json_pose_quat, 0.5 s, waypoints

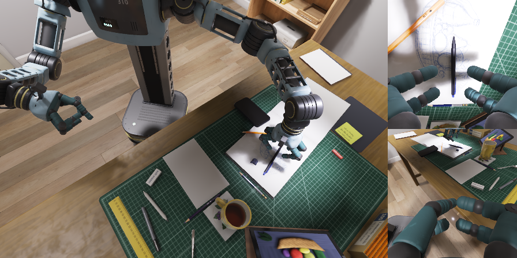R 500 15 180, -7 88 -47, 100 8 0, 0, tips 1 0 133, 19 13 106, -19 12 106, -19 -12 106. L 454 631 61, 9 11 -99, 49 86 14, 36, tips 19 26 111, 19 -26 111, -19 -26 110, -19 26 110. Camera 763 362 675, -49 -5 -87, -15 99 3
{"right": {"position": [0.500, 0.015, 0.180], "rotation": [0.380, -0.580, -0.631, -0.349], "gripper": 0.000, "thumb": [0.001, 0.000, 0.133], "index": [0.019, 0.013, 0.106], "middle": [-0.019, 0.012, 0.106], "ring": [-0.019, -0.012, 0.106]}, "left": {"position": [0.454, 0.631, 0.061], "rotation": [0.030, 0.257, 0.964, 0.066], "gripper": 0.036, "thumb": [0.019, 0.026, 0.111], "index": [0.019, -0.026, 0.111], "middle": [-0.019, -0.026, 0.110], "ring": [-0.019, 0.026, 0.110]}}

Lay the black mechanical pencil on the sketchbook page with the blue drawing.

{"right": {"rotation": [0.379, -0.580, -0.631, -0.349], "thumb": [0.001, 0.000, 0.132], "middle": [-0.019, 0.013, 0.106], "ring": [-0.019, -0.013, 0.106]}, "left": {"position": [0.434, 0.605, 0.107], "rotation": [0.123, 0.252, 0.933, 0.225], "gripper": 0.037, "thumb": [0.019, 0.027, 0.111], "index": [0.019, -0.027, 0.111], "middle": [-0.019, -0.026, 0.111], "ring": [-0.019, 0.026, 0.111]}}
